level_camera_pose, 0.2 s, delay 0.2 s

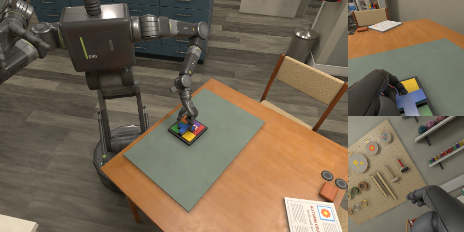R -391 355 543, 76 28 -59, -56 -18 -81, 96, tips 15 -12 123, 21 106 124, 4 106 125, -13 107 122, -28 104 102. L 50 955 791, -34 86 -39, -75 0 66, 30, tips 15 -16 124, 15 -77 125, 6 -45 63, -10 -43 56, -22 -42 51. Base. Camera 1751, 0 74 67, 100 0 0
R402589386576528441444482419096t500500500i500500500m500500500r500500500l500500500 L513739448466586461425500566030t500500500i500500500m500500500r500500500l500500500 B500500500

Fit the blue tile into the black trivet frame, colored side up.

L512739448466586461425500567014t501486498i501513498
